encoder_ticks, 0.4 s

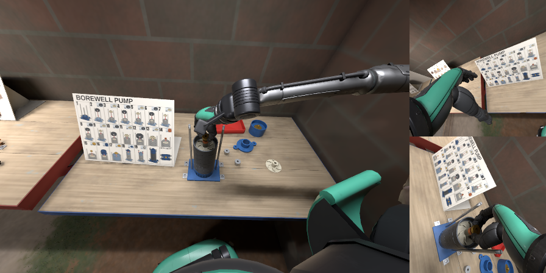R joints 132 64 -128 137 59 -56 61, 428 -157 970, 5 -6 -100, 94 35 2, 17, tips 14 31 124, 24 62 125, 6 63 125, -10 41 58, -21 40 53. L joints 92 62 -39 120 80 -109 47, 426 246 1210, 0 0 -100, -100 0 0, 96, tips 15 12 123, 21 -106 124, 4 -106 125, -13 -107 122, -28 -104 102. Torso joints 254. Base. Head -20 40. Camera 129 -30 1307, 64 -26 -72, -34 -94 4
3546,2781,591,3605,2724,1414,2738,17,14,31,124,24,62,125,6,63,125,-10,41,58,-21,40,53,3094,2757,1599,3409,2953,806,2586,96,15,12,123,21,-106,124,4,-106,125,-13,-107,122,-28,-104,102,254,0,0,2048,1820,2504

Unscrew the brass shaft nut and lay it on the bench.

3499,2858,623,3501,3112,1588,1990,2,17,56,114,22,49,121,5,50,119,-10,42,56,-21,41,51,3090,2760,1600,3411,2953,809,2585,96,15,12,123,21,-106,124,4,-106,125,-13,-107,122,-28,-104,102,255,0,0,2048,1820,2504
